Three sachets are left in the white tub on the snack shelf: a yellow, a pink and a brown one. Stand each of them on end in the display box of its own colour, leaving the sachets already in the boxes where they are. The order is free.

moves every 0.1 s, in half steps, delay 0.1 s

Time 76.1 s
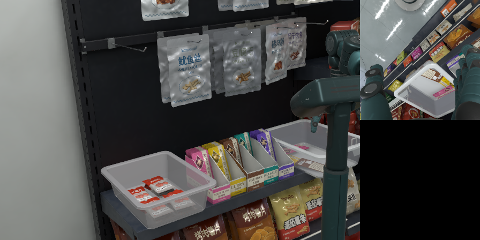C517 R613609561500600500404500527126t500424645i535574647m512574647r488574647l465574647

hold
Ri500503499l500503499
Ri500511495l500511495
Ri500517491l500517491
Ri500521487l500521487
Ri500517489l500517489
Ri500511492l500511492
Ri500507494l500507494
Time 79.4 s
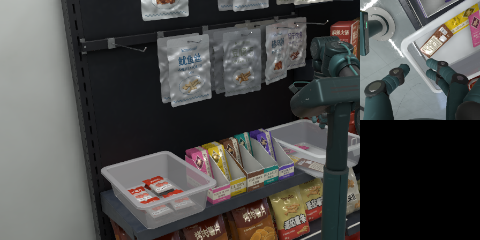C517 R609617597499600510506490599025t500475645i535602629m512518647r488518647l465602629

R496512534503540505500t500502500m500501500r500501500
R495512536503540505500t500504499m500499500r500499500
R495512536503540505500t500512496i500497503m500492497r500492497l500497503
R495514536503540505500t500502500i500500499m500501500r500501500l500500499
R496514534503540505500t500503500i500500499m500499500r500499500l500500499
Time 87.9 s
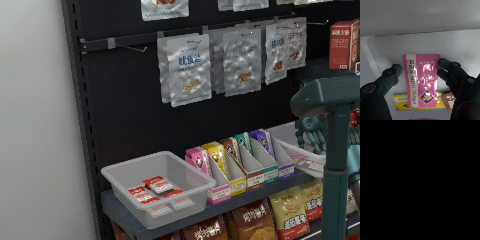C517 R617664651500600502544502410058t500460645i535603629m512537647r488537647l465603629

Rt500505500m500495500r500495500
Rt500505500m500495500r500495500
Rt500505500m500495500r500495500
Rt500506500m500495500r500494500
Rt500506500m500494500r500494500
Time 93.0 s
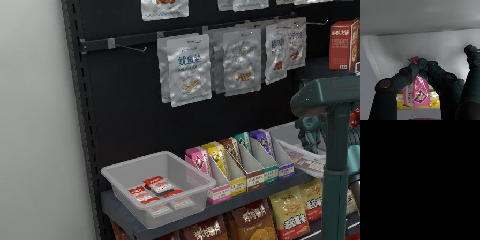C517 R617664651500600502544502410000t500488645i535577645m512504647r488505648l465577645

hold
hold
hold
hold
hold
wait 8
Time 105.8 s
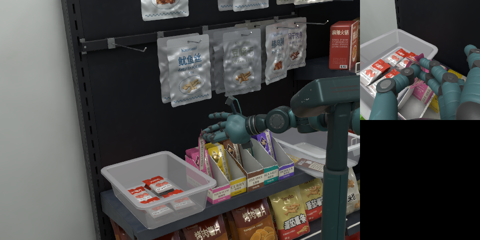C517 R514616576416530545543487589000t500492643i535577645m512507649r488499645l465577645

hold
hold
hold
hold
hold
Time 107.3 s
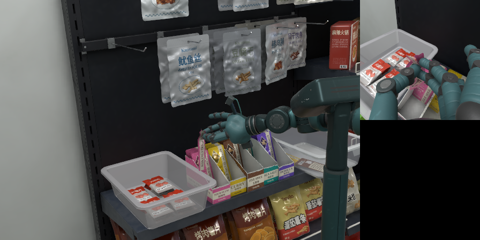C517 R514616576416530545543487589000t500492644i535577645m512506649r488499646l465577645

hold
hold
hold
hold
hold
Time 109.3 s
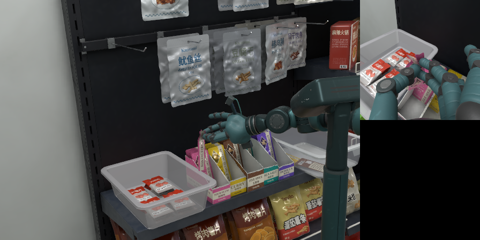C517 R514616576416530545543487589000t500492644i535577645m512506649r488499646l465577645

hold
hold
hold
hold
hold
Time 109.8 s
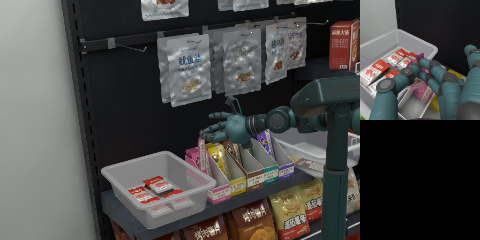C517 R514616576416530545543487589000t500491644i535577645m512506649r488499646l465577645

hold
hold
hold
hold
hold
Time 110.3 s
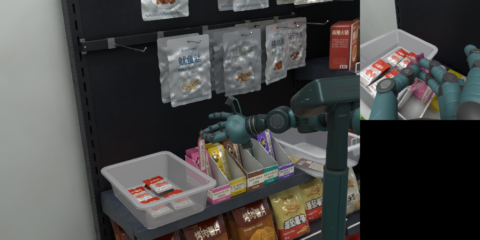C517 R514616576416530545543487589000t500491644i535577645m512506649r488499646l465577645

hold
hold
hold
hold
hold
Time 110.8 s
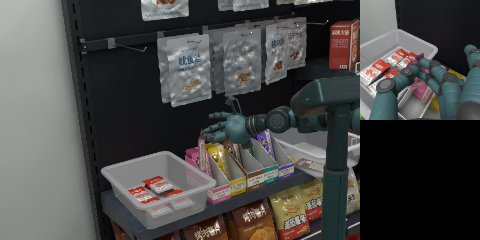C517 R514616576416530545543487589000t500491644i535577645m512506649r488499646l465577645

hold
hold
hold
hold
hold
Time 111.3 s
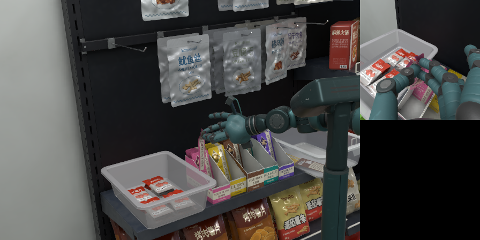C517 R514616576416530545543487589000t500491644i535577645m512506649r488499646l465577645

hold
hold
hold
hold
hold
hold
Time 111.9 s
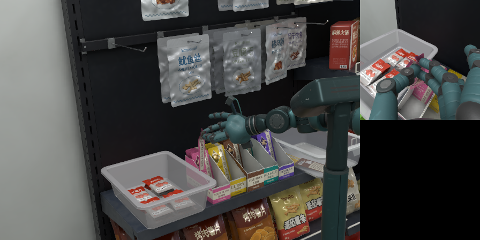C517 R514616576416530545543487589000t500492644i535577645m512507649r488499646l465577645

hold
hold
hold
hold
hold
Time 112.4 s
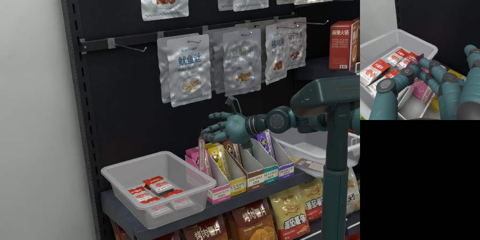C517 R514616576416530545543487589000t500492644i535577645m512506649r488499646l465577645

hold
hold
hold
hold
R508496500500506498500
R516492500501512496500
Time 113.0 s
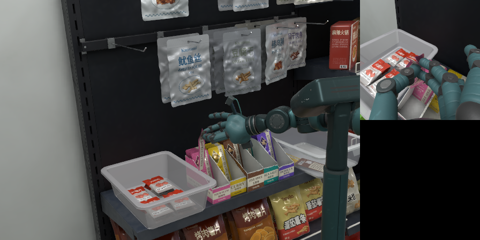C517 R514616576417531546544487589000t500492643i535577645m512506649r488499646l465577645

R523494499497522495500
R522502501495528495500
R513516499492534492500
R500530498490538491500
R496534493489538493500
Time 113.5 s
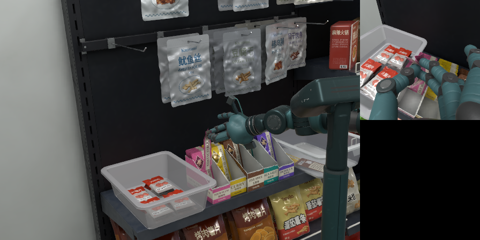C517 R518618576431537562563488577000t500492643i535577645m512506649r488499646l465577645

R495536488489538495500
R494540490491534496500
R491546496491528496500
R492544500493520494500
R492536500493514496500
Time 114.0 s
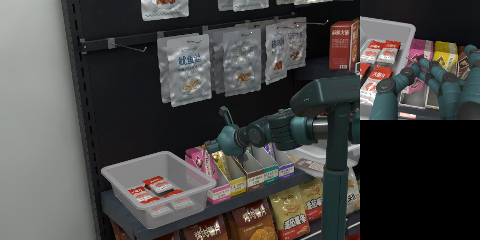C517 R517628575450545574580491559000t500492643i535577645m512506649r488499646l465577645

R496520501497508497500
hold
R500500500
hold
hold
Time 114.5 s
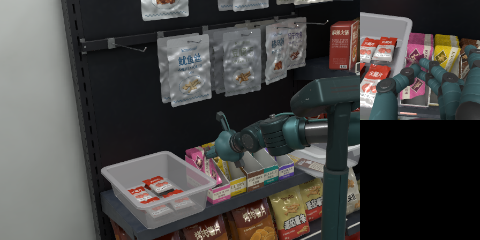C517 R516631575454547575582491556000t500492643i535577645m512506649r488499646l465577645

hold
hold
hold
hold
hold
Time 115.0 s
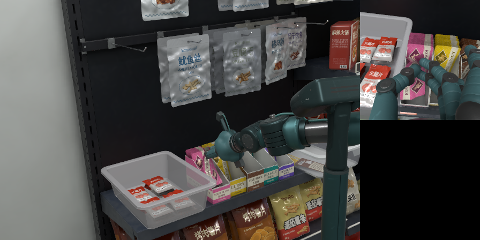C517 R516631575454547575582491556000t500492643i535577645m512507649r488499645l465577645

hold
hold
hold
hold
hold
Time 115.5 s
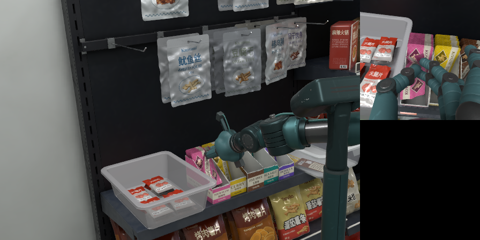C517 R516631575454547575582491556000t500492643i535577645m512507649r488499646l465577645

hold
hold
hold
hold
hold
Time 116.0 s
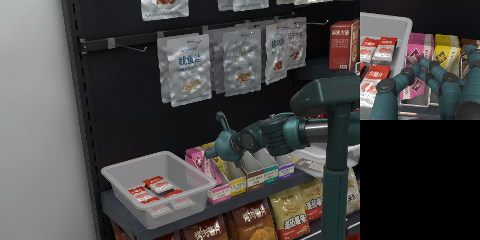C517 R516631575454547575582491556000t500492643i535577645m512507649r488499646l465577645

hold
hold
hold
hold
hold
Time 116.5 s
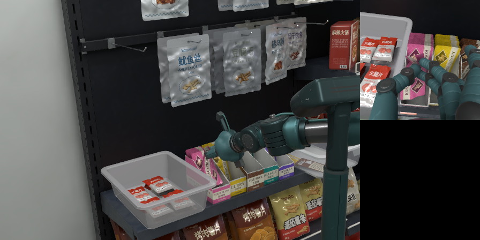C517 R516631575454547575582491556000t500492643i535577645m512506649r488499645l465577645

hold
hold
hold
hold
hold
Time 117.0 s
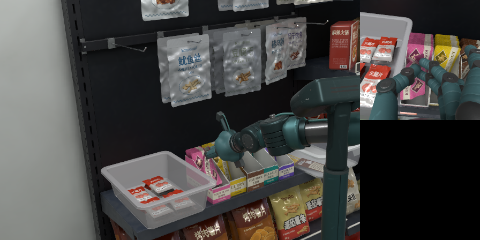C517 R516631575454547575582491556000t500492643i535577645m512506649r488499645l465577645

hold
hold
hold
hold
hold
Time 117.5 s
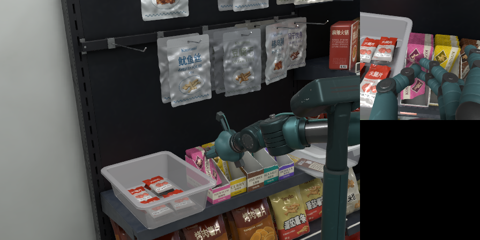C517 R516631575454547575582491556000t500492643i535577645m512507649r488499645l465577645

hold
hold
hold
hold
hold
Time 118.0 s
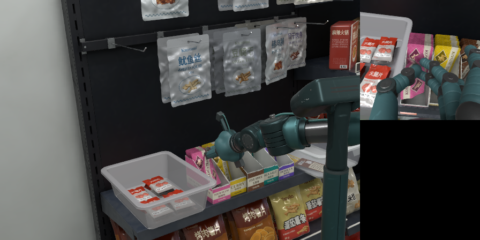C517 R516631575454547575582491556000t500493643i535577645m512507649r488500646l465577645

hold
hold
hold
hold
hold
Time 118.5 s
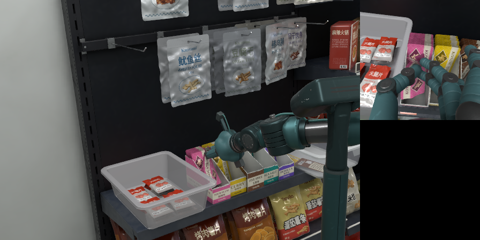C517 R516631575454547575582491556000t500493643i535577645m512507649r488500646l465577645

hold
hold
hold
hold
hold
hold
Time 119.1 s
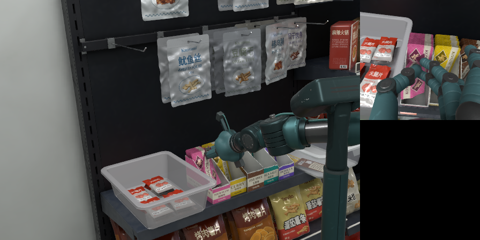C517 R516631575454547575582491556000t500493642i535577645m512507649r488500646l465577645

hold
hold
R501500504502494500500
R504498507504486499500
R508494508507480498500
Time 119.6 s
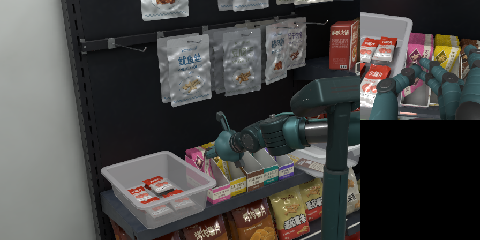C517 R516631576452546574581490558000t500493643i535577645m512507649r488500646l465577645

R511492507509478498500
R509494504509480498500
R508494502508484500500
hold
R502498500502496500500
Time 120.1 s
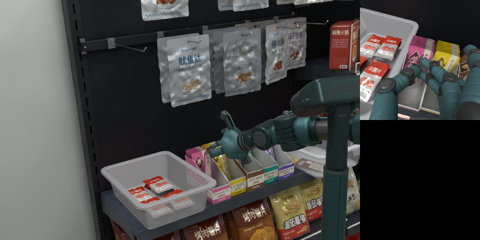C517 R518629577441542569571485569000t500493643i535577645m512507649r488500646l465577645

hold
hold
hold
hold
hold
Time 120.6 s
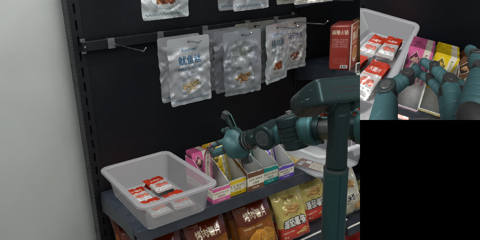C517 R518629577441542569570484570000t500493643i535577645m512507649r488500646l465577645

hold
hold
hold
hold
hold
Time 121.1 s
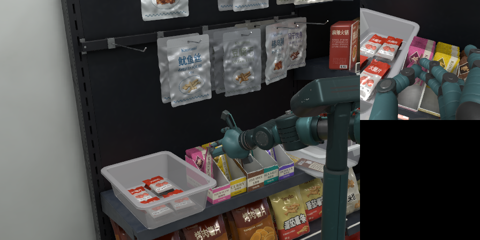C517 R518629577441542569570484570000t500493643i535577645m512507649r488500646l465577645

hold
hold
hold
hold
hold
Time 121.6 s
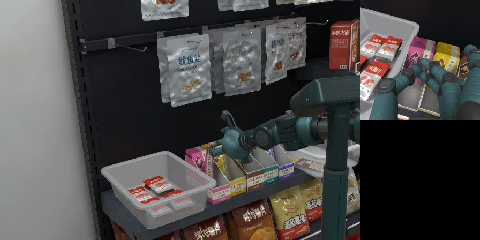C517 R518629577441542569570484570000t500493643i535577645m512507649r488500646l465577645

R501510496498502500500
R500520492
R496528491496504499500
R493532494496504501500
R490532500498506501500
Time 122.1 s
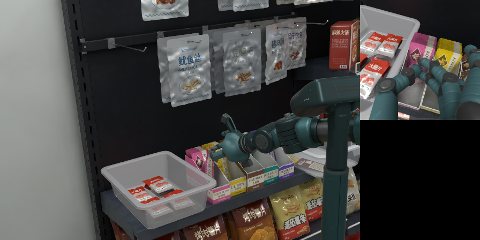C517 R518633576442544569571486569000t500493642i535577645m512507649r488500646l465577645

R492528506498506501500
R487524511498504501500
R484520517500502502500
R480512524501502502500
R481504526
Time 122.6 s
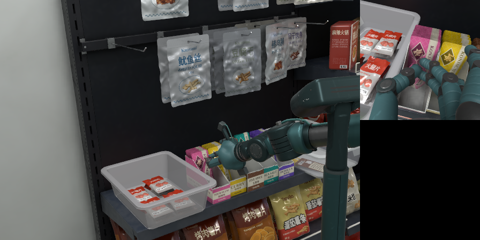C517 R515639578444544570574488567000t500493643i535577645m512507649r488500646l465577645

R485498525502502500500
R491496518502502500500
R495496511
hold
hold
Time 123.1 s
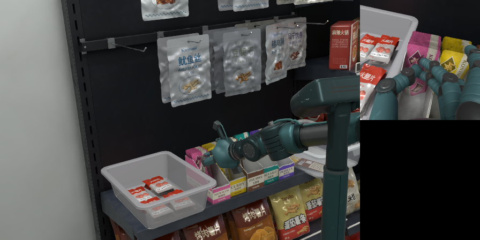C517 R512639583445543572575487565000t500493643i535577645m512507649r488500646l465577645

hold
hold
hold
hold
hold
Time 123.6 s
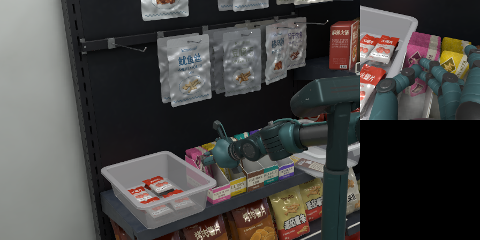C517 R512639583445543572575487565000t500493643i535577645m512507649r488500646l465577645

hold
hold
hold
hold
hold
hold
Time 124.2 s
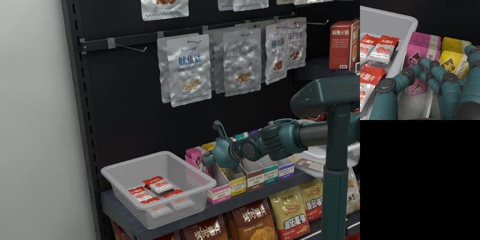C517 R512639582445543572575487565000t500493643i535577645m512507649r488500646l465577645

hold
hold
hold
hold
hold
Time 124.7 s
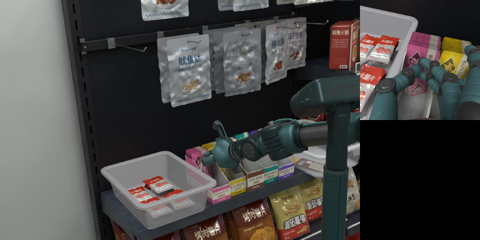C517 R512639582445543572575487565000t500493643i535577645m512507649r488500646l465577645

hold
hold
hold
hold
hold
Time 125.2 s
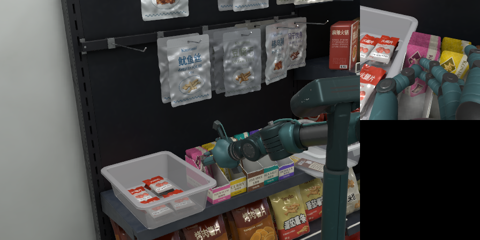C517 R512639582445543572575487565000t500493643i535577645m512507649r488500646l465577645

hold
hold
hold
hold
hold
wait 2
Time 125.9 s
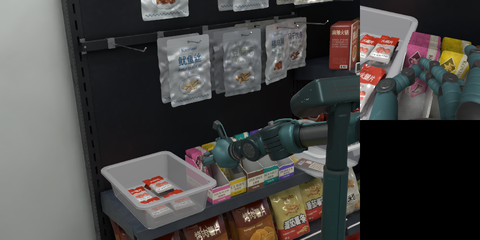C517 R512639582445543572575487565000t500493643i535577645m512507649r488500646l465577645

hold
hold
hold
hold
hold
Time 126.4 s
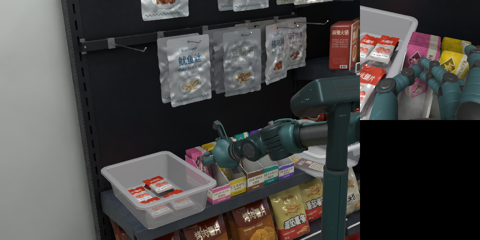C517 R512639582445543572575487565000t500493643i535577645m512507649r488500646l465577645

hold
hold
hold
hold
hold
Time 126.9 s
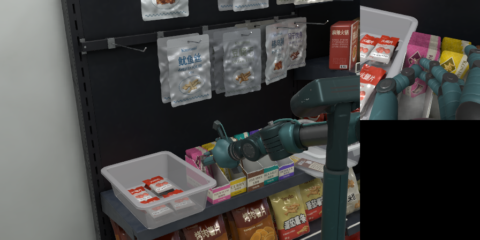C517 R512639582445543572575487565000t500493643i535577645m512507649r488500646l465577645

hold
hold
hold
hold
hold
hold
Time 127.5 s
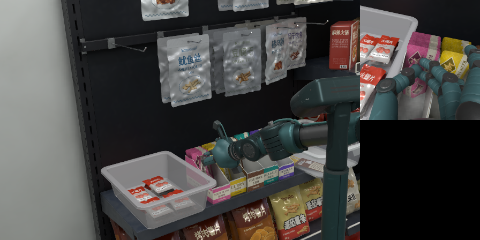C517 R512639582445543572575487565000t500493643i535577645m512507649r488500646l465577645

R500498502
Rt500504499i500506497m500490495r500498498l500506497
R502496500t500499501i500516491m500497497r500505500l500514492
Ri500516491m500499498r500506501l500522487
Rt500495501i500513491m500503498r500509501l500516489
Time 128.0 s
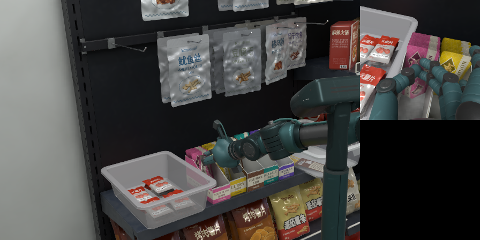C517 R513638583445542572575487565000t500492643i535590639m512508648r488503646l465590639

Rt500490501i500512491m500507498r500511501l500507495
Rt500486501i500509493m500511498r500513500l500505495
Rt500486500i500507495m500512499r500512500l500508493
Rt500487500m500511500r500512500l500510491
Rt500488500m500511501r500512500l500506495
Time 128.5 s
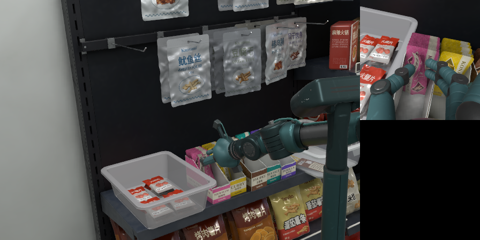C517 R512638583444542571575487565023t500479644i535603629m512520646r488519646l465598633

Rl500505495
Rl500505495
Rl500505495
Rl500506494
R502500499t500496500m500503500r500503500
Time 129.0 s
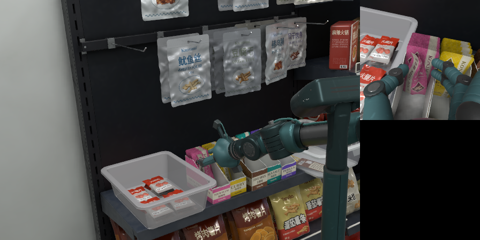C517 R512638583444542571575487565039t500470644i535603629m512528647r488528646l465598633

R505500497t500498500m500502500r500501500l500507493
R507500498t500495500m500505500r500504500l500507492
R507500498t500498500m500501500r500501500l500508492
Rt500495500m500504500r500504500l500508491
Rt500493500m500506500r500507500l500508491
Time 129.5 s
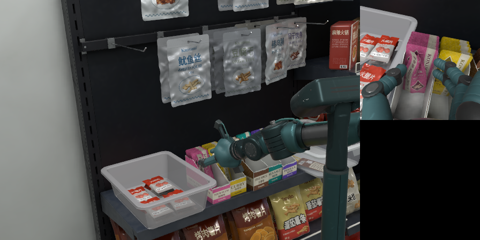C517 R514638582444542571575487565046t500467644i535603629m512531647r488531646l465600632

Rt500490500m500510500r500510500l500508491
Rt500490500m500509500r500509500l500508491
Rr500506500l500507491
Rl500507491
Rl500507491
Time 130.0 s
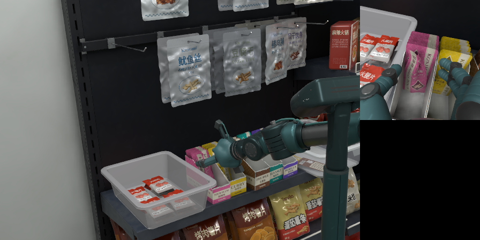C517 R514638582444542572575488565066t500457645i535603629m512541647r488541647l465602630

Rl500507491
Rl500506492
Rl500506492
Rl500506491
Rl500507491
Rl500507490
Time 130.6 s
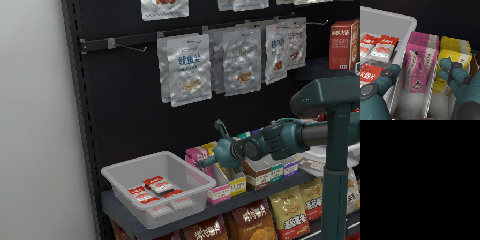C517 R514638582444542572575488565068t500456644i535603629m512542647r488542646l465604628

Rl500508489
Rl500508489
Rl500508488
Rl500507489
Rl500507490
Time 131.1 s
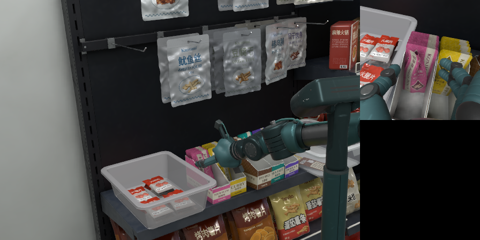C517 R514638582445542572575488565068t500456644i535603629m512542647r488542646l465608623

Rl500506491
Rl500505492
R503494497l500504492
R505486487501496496500l500504493
R514468477497494495500l500504493
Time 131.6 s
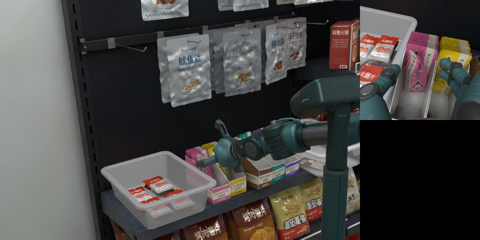C517 R514637581444543571574487566068t500456644i535603629m512542647r488542646l465610621

R523450467489490495500l500496504
R542434471484496500500l500493507
R563428489482508508500l500494506
R577438515483518512500l500498502
R585454540483524510500
